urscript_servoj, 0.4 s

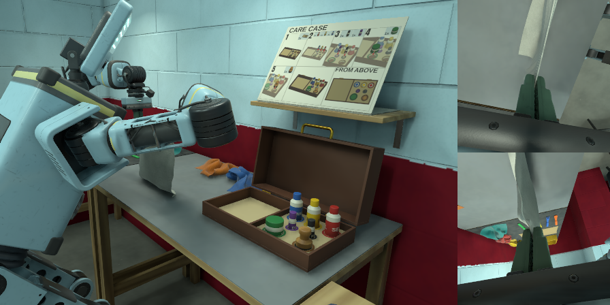R joints 145 60 -101 127 -50 48 147, 406 -102 228, 0 75 -67, -100 1 1, 2. L joints 150 41 -95 118 -63 87 -14, 411 136 231, 1 -9 -100, -100 0 -1, 2. Torso joints 349. Base. Camera -225 -1090 477, 66 71 -25, 74 -68 3
servoj([2.5388, 1.0458, -1.7681, 2.2098, -0.8753, 0.8350, 2.5671]) # right
rq_move(251) # right
servoj([2.6255, 0.7141, -1.6553, 2.0576, -1.0994, 1.5212, -0.2373]) # left
rq_move(250) # left
set_torso([0.349])
set_base([0.000, 0.000, 0.0000])

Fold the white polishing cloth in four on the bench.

servoj([2.4814, 1.1118, -1.6744, 2.1829, -0.7072, 0.7867, 2.4247]) # right
rq_move(255) # right
servoj([2.6766, 0.6915, -1.6138, 1.9733, -1.0333, 1.5976, -0.2697]) # left
rq_move(255) # left
